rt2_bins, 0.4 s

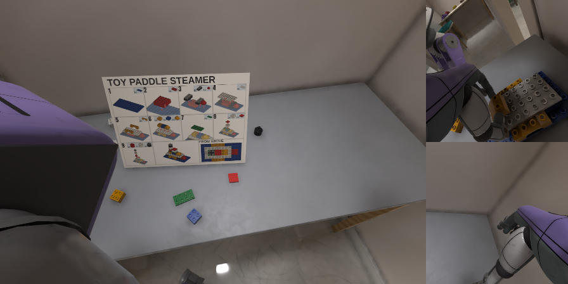R 494 -192 599, 0 0 -100, 100 0 0, 96, tips 15 -12 123, 21 106 124, 4 106 125, -13 107 122. L 99 532 48, 0 1 -100, 70 71 0, 16, tips 17 -25 107, 17 -67 108, 6 -44 63, -10 -43 56. Base. Head 30 55. Camera 127 36 614, 50 29 -82, 50 -87 0

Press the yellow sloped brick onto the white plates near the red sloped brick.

0 128 128 128 128 128 128 0 128 128 128 128 128 128 128 128 128 128 128 128 129 127 123 130 125 126 253 128 128 128 128 128 128 128 128 128 128 128 128 128 128 128 128 128
